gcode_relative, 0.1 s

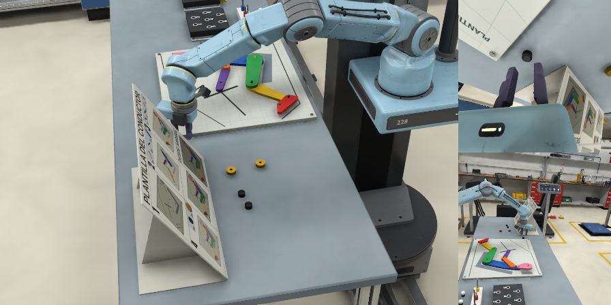R 145 -646 45, 0 -1 -100, 51 86 0, 28. Base. Camera 1469 -710 1061, -76 10 -64, 17 98 -5

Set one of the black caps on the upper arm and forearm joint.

G91 G1 X-1.5 Y0.5 Z-6.4
